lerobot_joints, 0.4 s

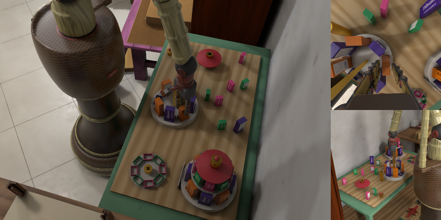R joints -10 31 40 90 0 17 -60, 550 96 884, 3 1 -100, 94 -35 2, 38. Torso joints 385. Base. Camera 956 -513 1986, -35 42 -84, 76 65 0
{"j1.pos": -10.4, "j2.pos": 31.2, "j3.pos": 39.6, "j4.pos": 90.1, "j5.pos": 0.2, "j6.pos": 17.2, "j7.pos": -59.6, "grip.pos": 29, "t1.pos": 384.9, "forward.pos": 0.0, "left.pos": 0.0, "turn_left.pos": 0.0}

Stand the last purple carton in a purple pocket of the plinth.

{"j1.pos": -10.4, "j2.pos": 28.4, "j3.pos": 38.7, "j4.pos": 91.7, "j5.pos": 0.2, "j6.pos": 19.3, "j7.pos": -59.5, "grip.pos": 29, "t1.pos": 384.9, "forward.pos": 0.0, "left.pos": -0.1, "turn_left.pos": 0.0}
